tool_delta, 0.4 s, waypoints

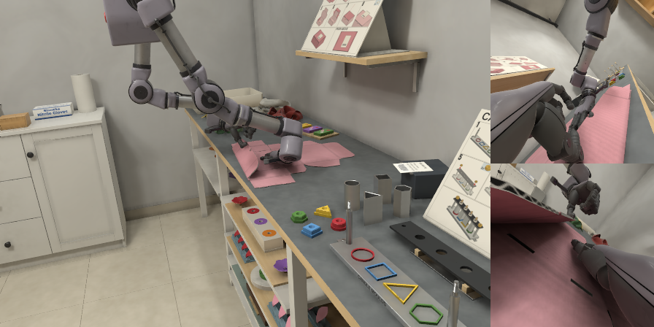R 72 562 1446, -6 94 33, -18 -34 92, 29, tips 56 104 74, 30 143 97, 5 154 102, -20 145 98, -44 121 87. L -20 453 1535, 49 72 -50, -50 70 51, 23, tips 14 -21 107, 23 -75 110, 5 -44 74, -11 -40 66, -27 -38 59. Base. Camera 1318, -3 33 94, 100 8 0

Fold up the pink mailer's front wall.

R505495506505501499485t500500500i499496504m500489511r500499502l500500500 L526546446502502503499t499499500i500500500m500500499r500500499l500500499 B500500500
